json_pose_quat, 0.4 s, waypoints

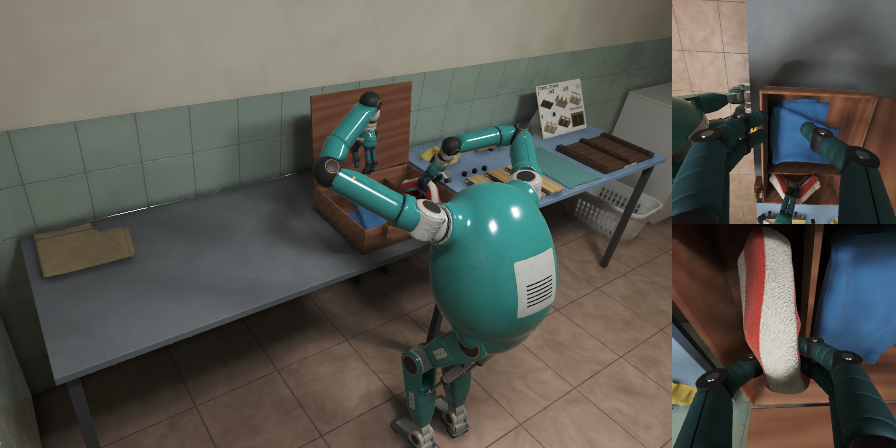R 471 -165 133, 36 0 -93, 0 100 0, 16, tips 0 -19 145, 12 13 146, -12 14 146. L 414 232 334, 0 2 -100, 100 0 0, 36, tips 0 27 145, 12 -26 147, -12 -26 146. Base. Camera -839 1221 1153, 68 -49 -55, -54 -84 8
{"right": {"position": [0.471, -0.165, 0.133], "rotation": [0.181, 0.001, 0.983, -0.002], "gripper": 0.016, "thumb": [0.000, -0.019, 0.145], "index": [0.012, 0.013, 0.146], "middle": [-0.012, 0.014, 0.146]}, "left": {"position": [0.414, 0.232, 0.334], "rotation": [0.007, -0.706, -0.708, -0.006], "gripper": 0.036, "thumb": [0.000, 0.027, 0.145], "index": [0.012, -0.026, 0.147], "middle": [-0.012, -0.026, 0.146]}, "base": [0.000, 0.000, 0.000]}

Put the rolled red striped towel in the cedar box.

{"right": {"position": [0.496, -0.180, 0.082], "rotation": [0.120, 0.000, 0.993, -0.003], "gripper": 0.002, "thumb": [0.000, -0.017, 0.144], "index": [0.012, 0.012, 0.146], "middle": [-0.012, 0.012, 0.145]}}
